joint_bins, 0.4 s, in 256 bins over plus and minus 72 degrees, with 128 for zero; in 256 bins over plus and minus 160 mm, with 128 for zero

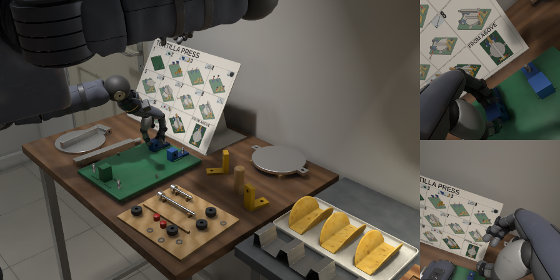R joints 94 14 -92 109 53 -72 107, 489 121 382, -1 39 -92, 100 5 1, 29, tips 15 25 124, 23 69 125, 6 69 126, -10 40 66, -21 39 60. L joints -3 15 -16 106 -4 -65 29, 474 213 54, 1 2 -100, -99 -13 -1, 20, tips 14 -28 124, 24 -63 125, 6 -63 126, -10 -43 56, -22 -42 51. Torso joints 921. Base. Camera -164 -884 699, 55 70 -46, 79 -61 0

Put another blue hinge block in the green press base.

126 127 117 119 125 115 136 77 128 128 128 128 128 128 128 128 128 128 128 128 128 128 128 128 128 128 129 129 127 128 75 128 136 129 128 121 129 128 121 129 128 128 128 128 128 128 126 128 128 128
